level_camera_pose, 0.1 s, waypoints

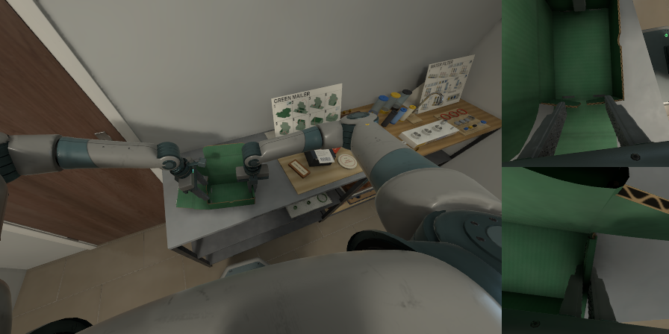R 6 708 375, 0 100 0, 99 0 12, 8. L -201 657 344, 22 97 5, 22 0 -97, 64. Base. Head -14 54. Camera 736, 0 81 58, 100 0 0
R502677344500600500599500512008 L450664336522597505522500403064 B500500500 E500500

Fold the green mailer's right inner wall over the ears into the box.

R501681344500600500599500512004 L447658336522597504522499403065 E496498
